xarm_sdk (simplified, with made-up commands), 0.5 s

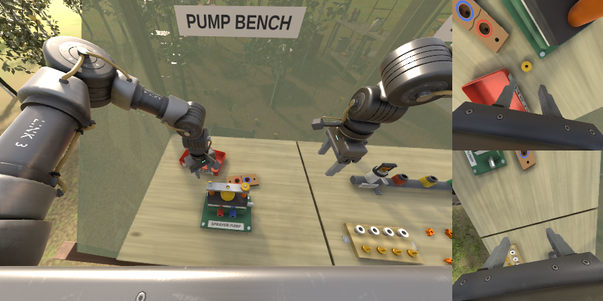R 412 -323 256, 1 0 -100, 99 -12 1, 74. L 473 96 93, 0 0 -100, -59 81 0, 46. Base. Head 0 50. Camera 127 -1 650, 64 0 -77, 0 -100 0
right.set_servo_cartesian([411.7, -323.1, 256.3, 179.7, 0.0, 83.1])
right.set_gripper_position(574)
left.set_servo_cartesian([473.2, 96.5, 92.7, -179.9, -0.2, -144.1])
left.set_gripper_position(354)
base.move(0.0, 0.0, 0.0)
head.move(-0.1, 49.9)

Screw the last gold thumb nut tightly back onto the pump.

right.set_servo_cartesian([411.6, -322.8, 256.0, 179.7, 0.0, 83.1])
left.set_servo_cartesian([464.1, 83.8, 63.8, -180.0, -0.1, -165.8])
base.move(0.2, 0.0, 0.0)
